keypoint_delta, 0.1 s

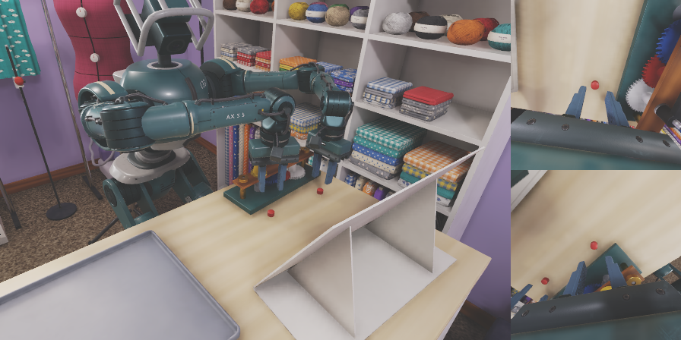R 56 437 667, 0 100 1, -97 0 -22, 36. L 204 463 763, -2 100 -1, -65 -1 76, 36. Base. Camera 520, 2 51 86, 100 -4 0

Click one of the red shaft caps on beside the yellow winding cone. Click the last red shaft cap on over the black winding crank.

R504532489495500513506500484 L501513501501500498501500498 B500500500
